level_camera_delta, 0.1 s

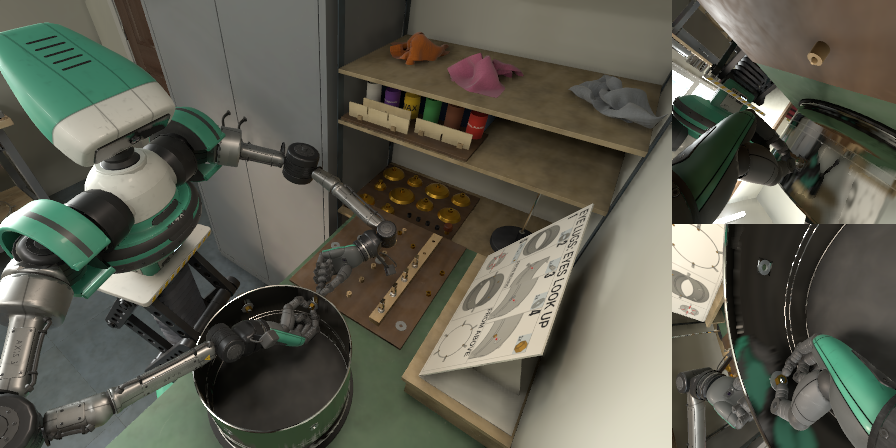R -55 724 502, 47 1 88, 54 79 -29, 4, tips 17 31 106, 18 57 108, 7 43 74, -10 40 66, -22 40 60. L -36 719 539, -47 1 -88, 78 -46 -42, 0, tips 16 -38 124, 16 -52 126, 6 -45 63, -10 -43 56, -22 -42 51. Base. Camera 833, 0 68 73, 100 0 0

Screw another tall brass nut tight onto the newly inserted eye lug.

R500498501508500515496t501508496i501495496m500500497r500500497l501500498 L501499501491500484500t502486496i503514494m500500500r500500500l501500501 B500500500
